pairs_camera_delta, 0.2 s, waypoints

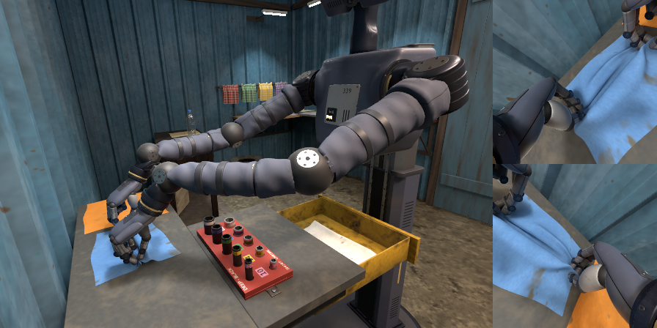R -363 183 793, 5 96 29, -76 22 -61, 0, tips 16 42 122, 23 60 124, 5 55 124, -10 42 56, -22 41 51. L -271 228 632, 5 95 29, 94 -14 30, 0, tips 19 -35 123, 23 -50 125, 8 -48 125, -10 -43 56, -22 -42 51. Base. Camera 1207, -5 -95 -29

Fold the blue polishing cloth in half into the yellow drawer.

R: position x=-1 y=-10 z=-3 rotation rx=-0.4 ry=+0.4 rz=+0.7 grip=-1 thumb thumb_x=+1 thumb_y=+14 thumb_z=-6 index index_x=-1 index_y=-7 index_z=-3 middle middle_x=+0 middle_y=-8 middle_z=-3 ring ring_x=+0 ring_y=+0 ring_z=+0 little little_x=+0 little_y=+0 little_z=+0 | L: position x=-1 y=-10 z=-3 rotation rx=+0.0 ry=-0.3 rz=+0.7 thumb thumb_x=-1 thumb_y=-17 thumb_z=-6 index index_x=-3 index_y=+12 index_z=-4 middle middle_x=-3 middle_y=+10 middle_z=-5 ring ring_x=+0 ring_y=+0 ring_z=+0 little little_x=+1 little_y=+1 little_z=+1 | base forward=+1 left=+0 turn_left=+0.0
